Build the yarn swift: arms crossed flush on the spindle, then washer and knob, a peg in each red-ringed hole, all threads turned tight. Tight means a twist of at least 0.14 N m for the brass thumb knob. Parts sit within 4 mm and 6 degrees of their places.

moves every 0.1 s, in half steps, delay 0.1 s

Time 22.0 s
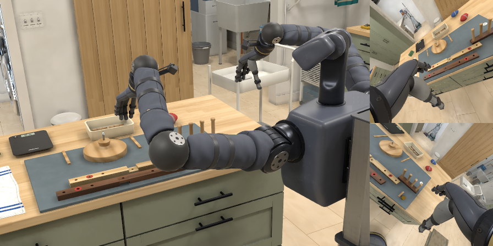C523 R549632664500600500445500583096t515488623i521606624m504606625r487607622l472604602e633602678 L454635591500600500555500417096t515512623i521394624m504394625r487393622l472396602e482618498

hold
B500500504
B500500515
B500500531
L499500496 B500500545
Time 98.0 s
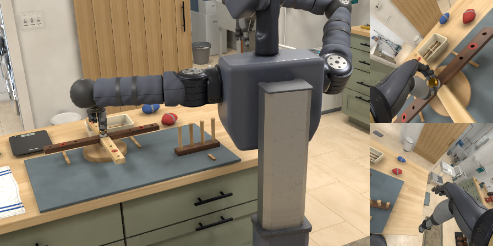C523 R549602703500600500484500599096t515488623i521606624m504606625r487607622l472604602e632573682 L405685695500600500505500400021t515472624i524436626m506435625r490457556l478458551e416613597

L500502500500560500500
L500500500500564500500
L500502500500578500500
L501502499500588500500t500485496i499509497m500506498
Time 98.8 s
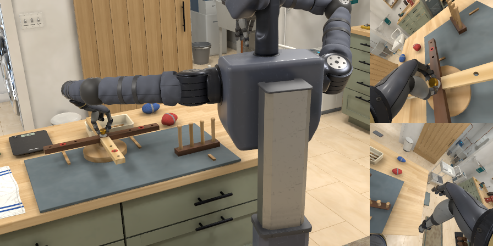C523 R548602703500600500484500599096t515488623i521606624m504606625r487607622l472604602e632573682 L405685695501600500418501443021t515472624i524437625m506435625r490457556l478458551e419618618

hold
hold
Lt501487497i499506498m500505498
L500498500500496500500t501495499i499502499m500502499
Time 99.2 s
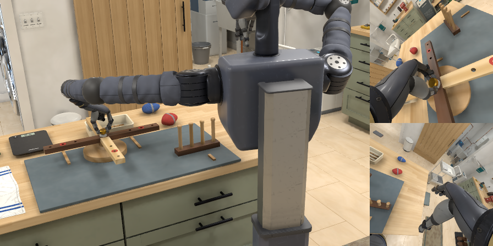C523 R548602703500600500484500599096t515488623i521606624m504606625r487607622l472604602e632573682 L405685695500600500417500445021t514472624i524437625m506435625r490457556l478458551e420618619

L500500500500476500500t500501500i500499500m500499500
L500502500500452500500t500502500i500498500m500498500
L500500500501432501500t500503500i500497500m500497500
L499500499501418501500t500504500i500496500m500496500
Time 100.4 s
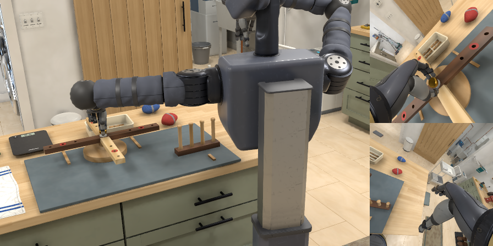C523 R548602703500600500484500599096t515488623i521606624m504606625r487607622l472604602e632573682 L405686695500600499524499403032t514477624i524430625m506430625r490460561l478460555e416614595

L499498501501430501500r500500502l500500502
L499500501501422501500r500500502l500500502
L499500501500414500500r500500502
L499500501500402500500r500500502e508502576
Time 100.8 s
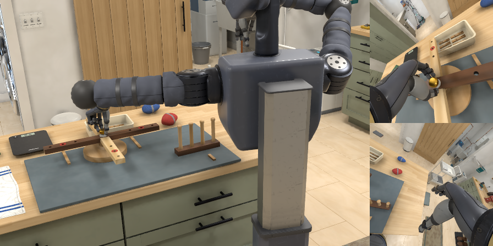C523 R548602703500600500484500599096t515488623i521606624m504606625r487607622l472604602e632573682 L405685695500600500570500428032t514477624i524430625m507430625r490459564l478460558e416614599

L499500501500390500500
L499498501500386500500l501501501
L501502499499384499500e530508602
L501500499496384499500
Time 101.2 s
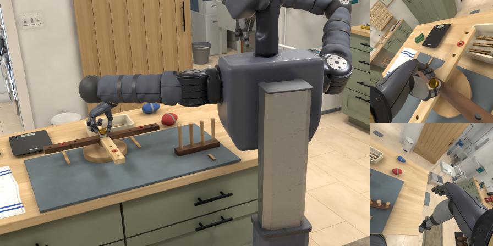C523 R549602703500600500484500599096t515488623i521606624m504606625r487607622l472604602e632573682 L404685695500600502600500500032t514477624i524430625m507430625r490459566l478460559e419616616

L500498500497386500500e543512592
L501502499499386499500
L503500500499392499500t501494500i500505500m500505500
L504500499499414499500
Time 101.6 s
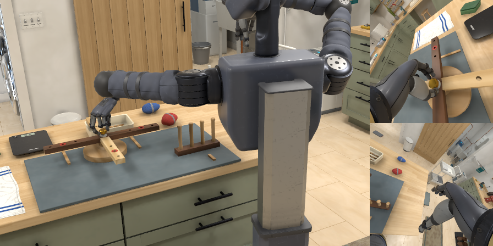C523 R549602703500600500484500599096t515488623i521606624m504606625r487607622l472604602e632573682 L404685695500600500563500577032t514477624i524430625m507430625r490459566l479461560e428619637

L501500499500440500500m500505500
L500500497500468500500t500501500i500505500m500505500
Li499500500m500502500
Lt501492498i499503499m500502499r500500499l500500499
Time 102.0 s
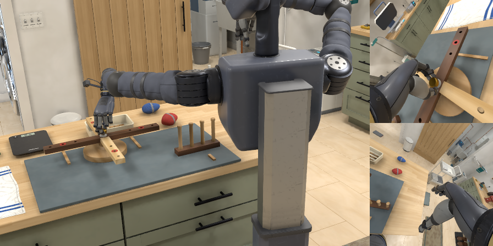C523 R549602703500600500484500599096t515488623i521606624m504606625r487607622l472604602e632573682 L405685695500600500520500598025t515474625i524435626m507435625r490459566l479461560e435622646

L499500501501506501500t502485496i499504498m499503498r500500497l500500497
L499498501501526501500t502482496i499506499m499504498l501500497e483488483
L499498499500550500500t502485496m499505498r500500497
L497498497500578500500i499507498r500500497l501499497
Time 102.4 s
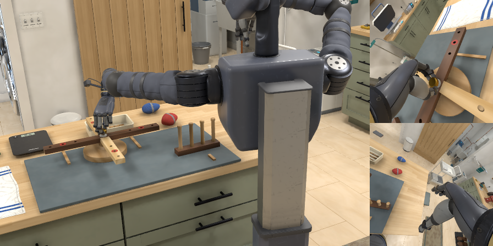C523 R549602703500600500484500599096t515488623i521606624m504606625r487607622l472604602e632573682 L405685695500600500533500594022t515472624i524435625m506435625r490460563l479461557e432620642

L497498497500598500500t501485496m500507498
L499498499500604500500r500500497e458476429
L497498500500606500500t500484496i499507498r500500497l500500498
L497498500500608500500l500500498
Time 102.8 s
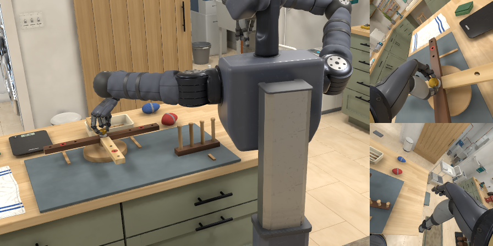C523 R549602703500600500484500599096t515488623i521606624m504606625r487607622l472604602e632573682 L405685695500600500582500557022t515473624i524436625m506436625r490460561l479460555e425617631

L497498500500608500500
L499500501501608501500r500499498l500499498
L499500501503608500500
L499498501501606499500
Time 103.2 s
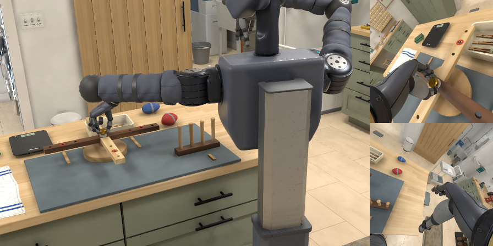C523 R549602703500600500484500599096t515488623i521606624m504606625r487607622l472604602e632572682 L405686695500600500595500468022t515473624i524436625m506436625r490459558l479460552e417615607

L499498501500604500500r499499499l500499499
L500500500500590500500
L501500501503574500500
L500498503501568499500t499485496r500499499
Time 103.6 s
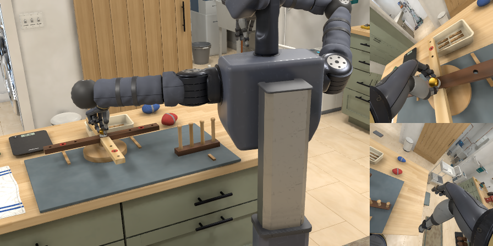C523 R548602703500600500484500599096t515488623i521606624m504606625r487607622l472604602e632572682 L405686695500600499556499417022t515472624i524435625m506436625r490458557l478459551e416614597

L499498501501564499500
L500500503503560500500
L501500501501560501500
L501500501500562500500e500498523
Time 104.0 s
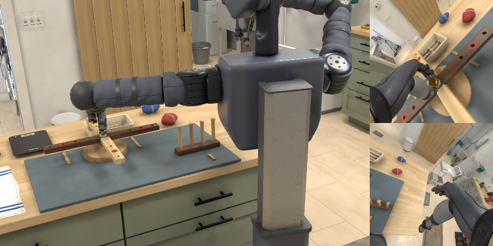C523 R548602703500600500484500599096t515488623i521606624m504606625r487607622l472604602e632572682 L405686695500600500504500400022t514472624i524436625m506436625r490458556l478458551e416614596

L499500501500564500500
L500498503500568500500
L501498501500576500500e507528555
L501500501500590500500
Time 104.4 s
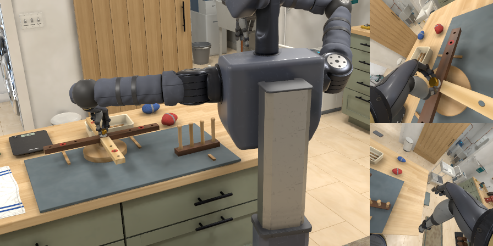C523 R549602703500600500484500599096t515488623i521606624m504606625r487607622l472604602e632572682 L404685695500600500462500407022t514473624i524436625m506436625r490458556l478458551e416615602

L503500500500594500500
L503498500500580500500
L503498500499556499500t500490497i499505498m500504498
L503498500497528500500t500498500i500501500m500501500
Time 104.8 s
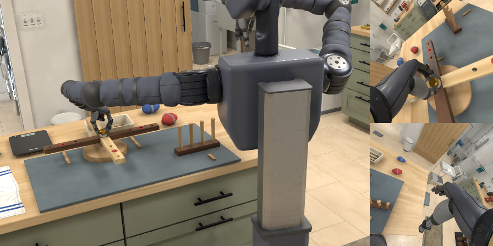C523 R548602703500600500484500599096t515488623i521606624m504606625r487607622l472604602e632573682 L404685695500600501414500449022t514472624i524435625m506436625r490458556l478458551e420621620

L504496499499510501500t500501500i500499500m500499500
Lt500502500i500497500m500497500
L501498499t500503500i500496500m500495500
Lt500503500i500496500m500495500
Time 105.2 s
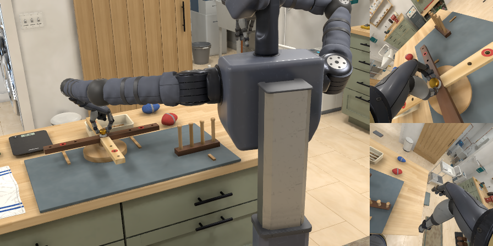C523 R548602703500600500484500599096t515488623i521606624m504606625r487607622l472604602e632573682 L405685695500600501408500460025t514475625i524434625m506435625r490458556l478458551e422622625

Li500497500
L500500500500492500500m500498500r500501502l500501501
L499500499500472500500t501500500r500501504l500501503
L499500499500448500500l500501503
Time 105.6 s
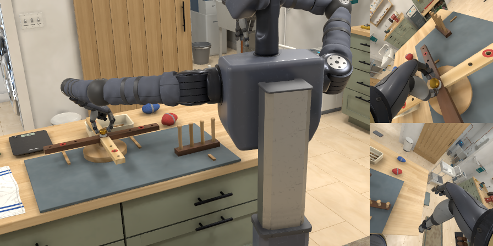C523 R549602703500600500484500599096t515488623i521606624m504606625r487607622l472604602e632573682 L405685695500600500410500456033t514478625i524430625m506430625r490458557l478459551e421621621

L499500499500420500500t501499500r500501507l501501506e472478409
L500500497500406500500m501500500r500501505l500500504
L501498496501412499500r500501505l500500503
L501498499503422500500l500500502
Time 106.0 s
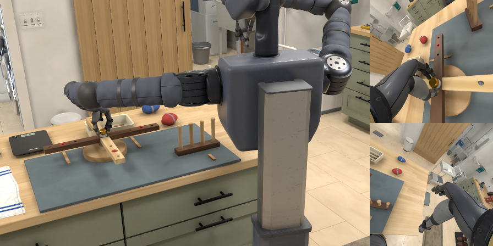C523 R548602703500600500484500599096t515488623i521606624m504606625r487607622l472604602e632573682 L404686695500600499444499417032t515477625i524430625m506430625r490460563l479460557e417618607

L501500501500428500500r500500502
L500500503500434500500
L501500501501438499500
L500498500501440499500l500501501
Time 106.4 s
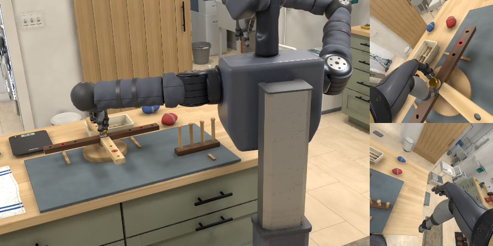C523 R549602703500600500484500599096t515488623i521606624m504606625r487607622l472604602e632573682 L405685695500600499496499400032t515477625i524430625m507430625r490460566l478460558e416615596

L500500500500438500500
L500500500500434500500
L500500500500432500500l501500500
L499500501500424500500e500498534
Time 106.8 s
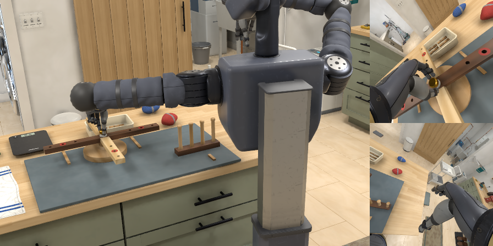C523 R548602703500600500484500599096t515488623i521606624m504606625r487607622l472604602e632573682 L405685695500600500543500410032t515477625i524430625m507430625r490460566l478461559e416615595

L499500501500410500500
L499498501500400500500
L500500500499394501500
L500500500499392501500
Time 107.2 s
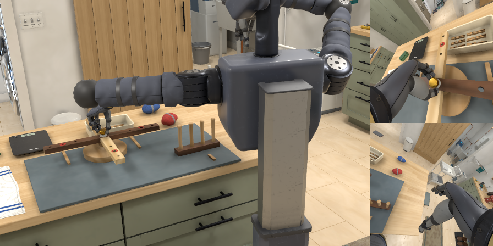C523 R548602703500600500484500599096t515488623i521606624m504606625r487607622l472604602e632573682 L405685695501600501589500455032t515477625i524430625m507430625r490460566l479461559e416616605

L500500500500392500500e526514592
L500502500499392499500
L500500500499392499500
L501502499499392499500e542512582
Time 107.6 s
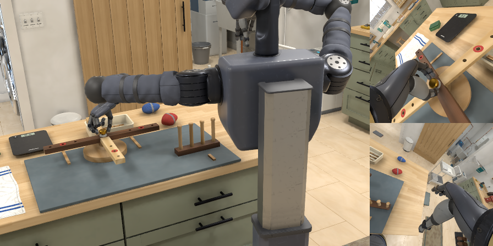C523 R549602703500600500484500599096t515488623i521606624m504606625r487607622l472604602e632573682 L404685695500600501594500535032t515477625i524430625m507430625r490460566l479461559e422619625

L501500499499394499500
L503498500499404499500t500494500i500504500m500505500
L504502499499426499500
L500502497500452500500t500494500i500504500m500505500
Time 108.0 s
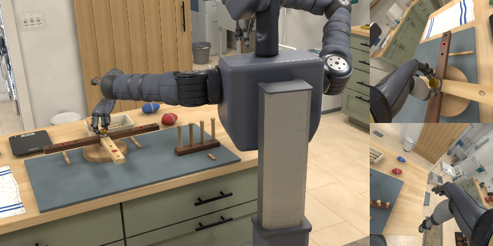C523 R549602703500600500484500599096t515488623i521606624m504606625r487607622l472604602e632573682 L405685695500600500541500591030t515476625i524430625m507431625r490460566l479461559e431623642

L499500499500478500500t500499499i500505500m500505500
Lm500501500
Lt501495499i500501500m500502499
L499500499501512501500t502488498i499502499m499504498r500500498l500500499
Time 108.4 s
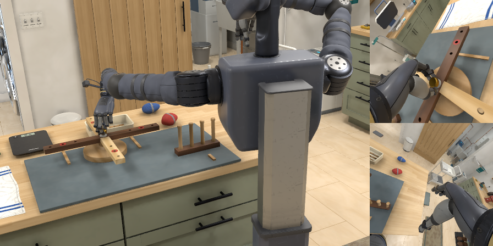C523 R549602703500600500484500599096t515488623i521606624m504606625r487607622l472604602e632573682 L405685695501600500520500598025t514475624i524435626m507435626r490460566l479461559e435624646

L499498499500532503500t503482496i499504498m499506497r500500497l500500497
L499498499499558501500t503481495i499507498m499508497
L496498499500584500500t502482495r500500497e459480445
L496498499500602500500t501483495i499508498r500500497l501499498
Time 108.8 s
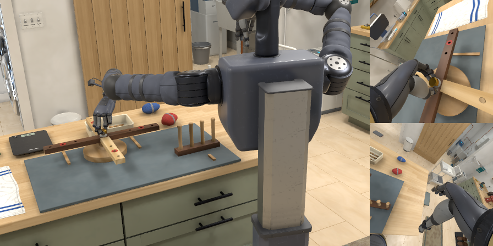C523 R549602703500600500484500599096t515488623i521606624m504606625r487607622l472604602e632573682 L405686695500600500550500586022t515472624i524434625m506435625r490460563l479461557e429622638

L496498499500608500500l501499498
L496498501500608500500r500500497l501499498
L496498501500608500500r500500497l500500498
L496498501500608500500e470480409
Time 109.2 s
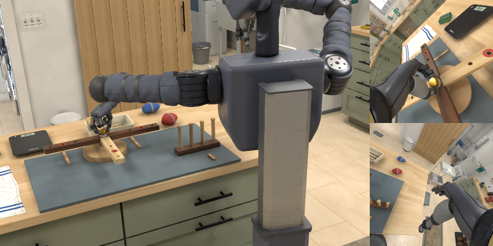C523 R549602703500600500484500599096t515488623i521606624m504606625r487607622l472604602e632573682 L405686695500600500597500523021t515472624i524435625m506436625r490460560l479460554e420619620

L499498501501608501500t500483495r500499497l500500498
L499498501503608500500
L499498501501610499500
L500498503500602500500m501506498r499499499l500499499
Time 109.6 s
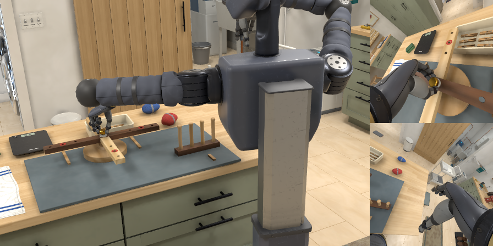C523 R548602703500600500484500599096t515488623i521606624m504606625r487607622l472604602e632573682 L405686695501600499584499445021t515472624i524435625m506436625r490459557l479460552e416616601

L500498503501584501500
L501498501503572500500
L501498501501568499500t500488497i499505499m500504498r500499499l500499499
L501500501501564499500
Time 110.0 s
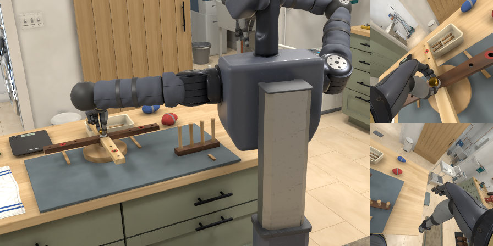C523 R548602703500600500484500599096t515488623i521606624m504606625r487607622l472604602e632573682 L404686695500600499535499406021t514472624i524435625m507436625r490458557l478459551e416615595

L501500501501562501500r500498499
L501498501501562501500
L501500501500564500500
L501500501500570500500
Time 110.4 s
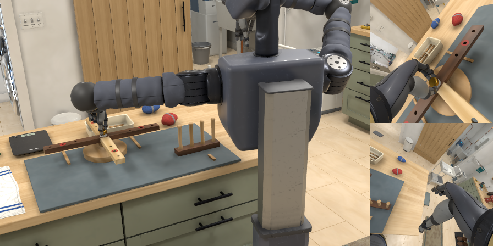C523 R548602703500600500484500599096t515488623i521606624m504606625r487607622l472604602e632573682 L404686695500600499494499400022t514472624i524435625m506435625r490457556l478458551e416615596

L503498503500574500500t500487497i499506498m500505498
L503498503500582500500m500506498
L503500500500596500500m500505498
L503498500501590499500t500485496i499507498m500506498
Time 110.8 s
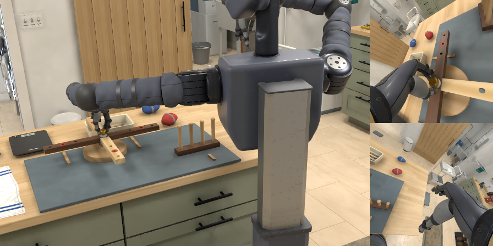C523 R548602703500600500484500599096t515488623i521606624m504606625r487607622l472604602e632573682 L404686695500600500442499419022t514472625i524435625m506436625r490457556l478458551e417619607

L504498501500570500500t500486496i499507498e528510585
L506498500499542501500t500494498i500503499m500503499
L504496499t500501500i500499500m500499500
Lt500501500i500497500m500497500
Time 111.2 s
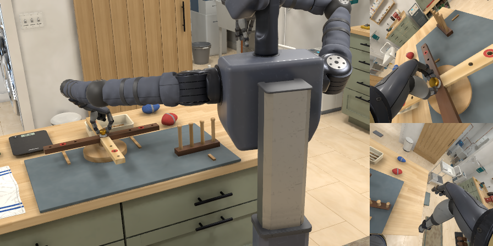C523 R548602703500600500484500599096t515488623i521606624m504606625r487607622l472604602e632573682 L405686695500600500408500460022t514473625i524435625m506436625r490457556l478458551e422622624

L501496499t500502500i500496500m500496500
Lt500502500i500495500m500495500
Lt501502500i500498500
Li500499500
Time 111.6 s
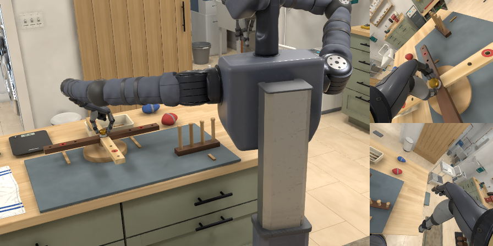C523 R548602703500600500484500599096t515488623i521606624m504606625r487607622l472604602e632573682 L405685695500600500408500460029t513476625i524431625m507432625r490457556l478458551e422622625

L500500500500484500500
L500500500500462500500
L497500497500434500500
L499500496500408500500
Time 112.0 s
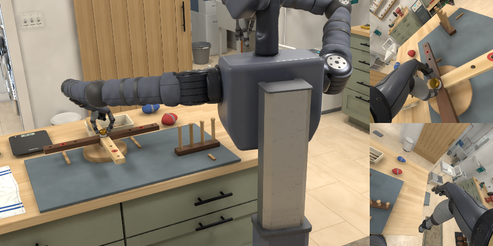C523 R549602703500600500484500599096t515488623i521606624m504606625r487607622l472604602e632573682 L405685695500600500415500448032t514477625i524430625m507430625r490457556l478458551e420622620

L500498497503406500500r500501502l500501501
L501498499503418500500r500502504l500502504
L501500501500426500500r500504505l501503504
L501500501500432500500r500502506l501502505
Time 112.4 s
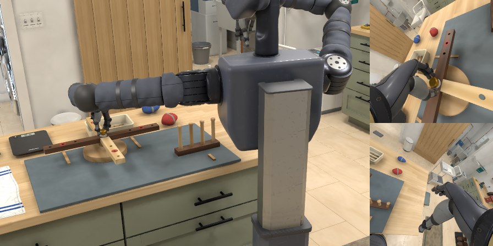C523 R548602702500600500484500599096t515488623i521606624m504606625r487607622l472604602e632573682 L404685695500600500465500406032t514477625i524430625m507430625r490458557l478459552e416618601

L501500501501436499500r500500504
L500500500501438499500r500500504
L499500499500438500500r500500502l500500502
L500498500500436500500r500500502
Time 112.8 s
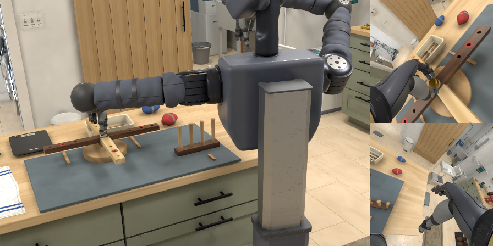C523 R549602703500600500484500599096t515488623i521606624m504606625r487607622l472604602e632573682 L405686695500600500514500401032t514477625i524430625m507430625r490459563l479461557e416615595

L499498501500434500500r500500502l500500502e498496513
L500500503500430500500
L499500501500418500500
L499500499500404500500
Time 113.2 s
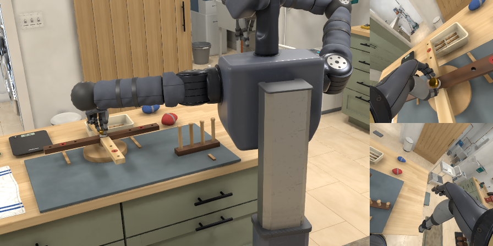C523 R548602703500600500484500599096t515488623i521606624m504606625r487607622l472604602e632572682 L405685695500600500560500420032t514477625i524430625m507430625r490460566l478461559e416615597

L500500500500396500500e509508575
L500502500499394501500
L499498501499392501500
L500502500499392499500
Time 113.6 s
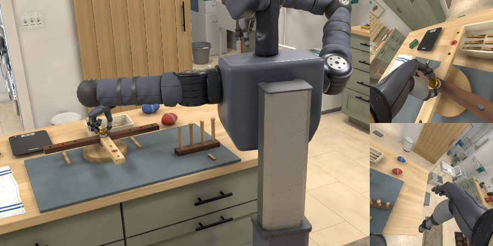C523 R549602703500600500484500599096t515488623i521606624m504606625r487607622l472604602e632573682 L404685695500600501600500494032t514477625i524430625m507430625r490460566l478461559e419619617

L501502499499392499500
L503502497499392499500e540516587
L503502497499392499500
L501500499499396499500t501495499i500502500m500503500
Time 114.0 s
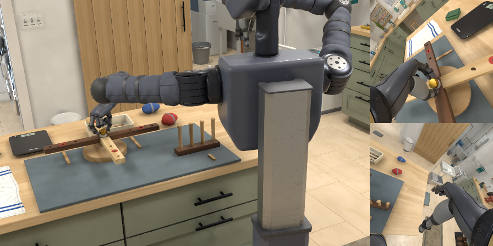C523 R548602703500600500484500599096t515488623i521606624m504606625r487607622l472604602e632572682 L404685695500600501572500569032t514477625i524430625m507430625r490460566l478461559e428622636

L503502500499414499500t501493499i500504500m500505500
L503502500500438500500t501494500
L500500497500466500500t500501500i500504500m500505500
Lt501499500i499500500m500501500
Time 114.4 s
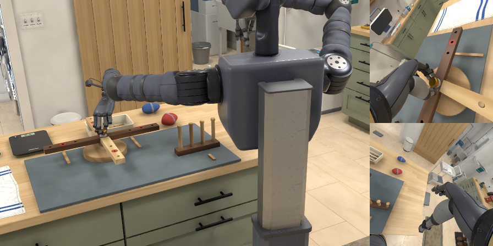C523 R549602703500600500484500599096t515488623i521606624m504606625r487607622l472604602e632573682 L405686695500600500525500597025t515473624i524433625m507433625r490460566l478461559e434625645

Lt501492498i499502500m500503499r500500498l501500499
L500500500500504500500t502484496i499504499m499504498r500500497l501499497
L500500500500520500500t502483495i499506498m499506497
L499500499500544500500t502483496i499507498m499507497r500500497e473488470
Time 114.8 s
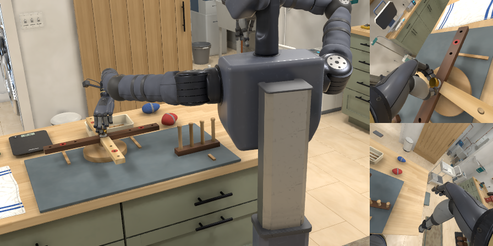C523 R548602703500600500484500599096t515488623i521606624m504606625r487607622l472604602e632573682 L405686695500600500521500598024t515473624i523434625m506435625r490460565l479461558e435625646

L497498497501572501500t501485496i499508498r500500497l500500498
L497498497501594501500l500500498
L496498499500604500500r500500497l500499498
L497498500500608500500r500500497l500499498
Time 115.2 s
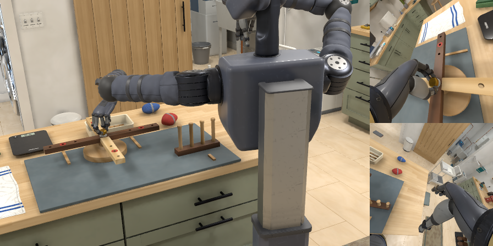C523 R549602703500600500484500599096t515488623i521606624m504606625r487607622l472604602e632573682 L405686695500600501566500575022t515472624i523435625m505436625r490460561l479460555e427623635

L497500500500608500500e462478419
L497500500500608500500t500484496i499506498m501506498r500499497l500499498
L497498500501608501500
L499500501501608501500
